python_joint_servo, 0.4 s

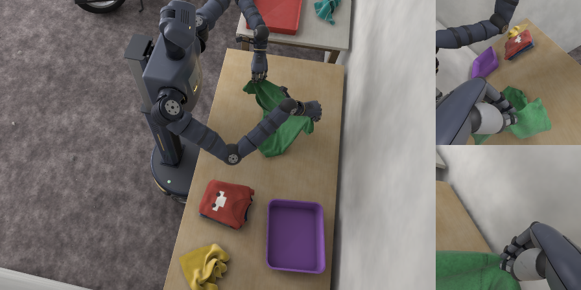R joints 55 10 -44 86 33 -70 16, 657 23 1017, 20 13 -97, 82 52 24, 0, tips 16 41 125, 20 54 126, 3 49 126, -13 47 122, -27 49 109. L joints 89 76 -94 132 110 -48 -34, 364 165 1016, 2 -12 -99, -16 98 -12, 0, tips 16 -41 125, 20 -55 127, 6 -50 127, -13 -47 122, -28 -49 109. Torso joints 717. Base. Camera 469 -887 2382, -13 43 -89, 97 24 -2
right.servo_j([0.967, 0.177, -0.760, 1.497, 0.576, -1.224, 0.273])
right.gripper.move(0.000)
right.move_thumb(0.016, 0.041, 0.125)
right.move_index(0.020, 0.054, 0.126)
right.move_middle(0.003, 0.049, 0.126)
right.move_ring(-0.013, 0.047, 0.122)
right.move_little(-0.027, 0.049, 0.109)
left.servo_j([1.560, 1.319, -1.638, 2.304, 1.915, -0.836, -0.590])
left.gripper.move(0.000)
left.move_thumb(0.016, -0.041, 0.125)
left.move_index(0.020, -0.055, 0.127)
left.move_middle(0.006, -0.050, 0.127)
left.move_ring(-0.013, -0.047, 0.122)
left.move_little(-0.028, -0.049, 0.109)
torso.move(0.717)
base.move(0.000, 0.000, 0.000)

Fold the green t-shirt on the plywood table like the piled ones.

right.servo_j([1.040, 0.223, -0.692, 1.466, 0.723, -1.214, 0.137])
right.move_thumb(0.020, 0.078, 0.105)
right.move_index(0.020, 0.033, 0.116)
right.move_middle(0.005, 0.037, 0.120)
left.servo_j([1.645, 1.187, -1.566, 2.322, 1.870, -0.842, -0.323])
left.move_thumb(0.020, -0.080, 0.106)
left.move_index(0.020, -0.032, 0.116)
left.move_middle(0.005, -0.037, 0.119)
left.move_little(-0.028, -0.050, 0.109)
